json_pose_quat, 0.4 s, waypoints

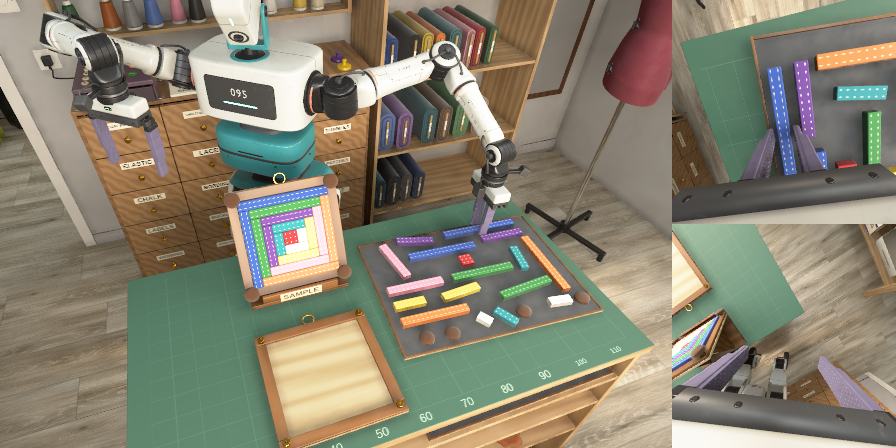R 424 -117 344, 0 0 -100, 0 -100 0, 128. L -17 664 28, 0 0 -100, 81 59 0, 34. Base. Camera 1058 623 939, -69 -27 -68, -36 93 0
{"right": {"position": [0.424, -0.117, 0.344], "rotation": [0.001, -1.000, 0.001, 0.000], "gripper": 0.128}, "left": {"position": [-0.017, 0.664, 0.028], "rotation": [0.001, 0.454, 0.891, -0.001], "gripper": 0.034}, "base": [0.000, 0.000, 0.000]}

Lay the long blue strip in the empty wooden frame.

{"left": {"rotation": [0.002, 0.454, 0.891, 0.000], "gripper": 0.000}}
